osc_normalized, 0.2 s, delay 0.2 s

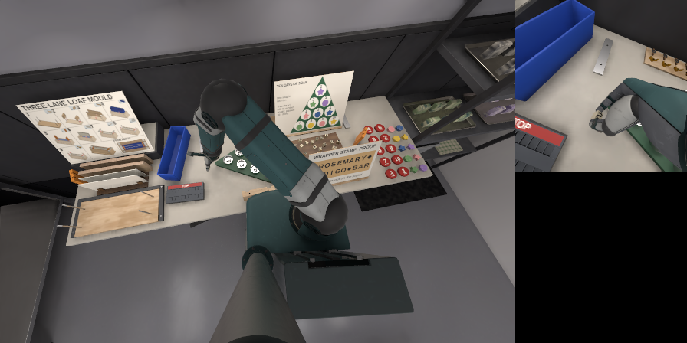R 367 411 70, -42 31 -85, 89 -2 -45, 5, tips 15 32 124, 16 60 125, 7 44 63. Base. Head -3 68. Camera -3 171 893, 37 -2 -93, -5 -100 0

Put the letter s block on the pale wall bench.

[-0.002, 0.009, -0.094, 0.006, 0.005, -0.012, 1.00, 0.000, 0.000, 0.000, 0.000, 0.000, 0.000, 0.000, 0.000, 0.000, 0.000, 0.000, 0.000, 0.000, 0.000]
